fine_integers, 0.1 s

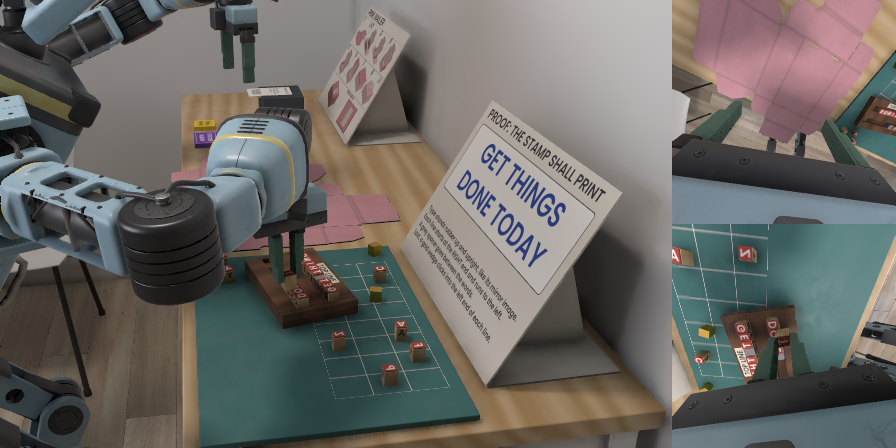R 433 -325 86, 1 0 -100, -100 -7 -1, 17. L 519 137 273, 0 0 -100, 0 -100 0, 110. Base. Camera 74 -1271 620, 38 83 -41, 91 -42 1
43316,-32502,8557,-22946,21366,-188,1741,51944,13664,27292,-31409,-1,-4,11000,0,0,0

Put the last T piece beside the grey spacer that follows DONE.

44513,-27606,8168,-22160,22209,-194,1444,51943,13667,27264,-31417,0,1,11000,1,1,0
